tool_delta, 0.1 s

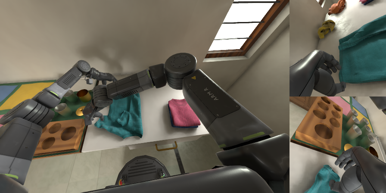R -262 494 248, 4 100 -1, -98 4 17, 40, tips 15 19 124, 21 74 125, 4 74 125, -13 74 122, -28 77 110. L -234 500 498, 6 100 3, -90 7 -44, 32, tips 15 -23 125, 21 -70 125, 4 -71 125, -12 -71 121, -28 -73 109. Base. Head -8 48. Camera 1381, 1 77 64, 100 -1 0

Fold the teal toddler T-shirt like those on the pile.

R501504503499500500499t500500500i500499500m500500500r500500500l500499500 L500499502500500500500t500501499i500500500m500499500r500500500l500500500 B500500500
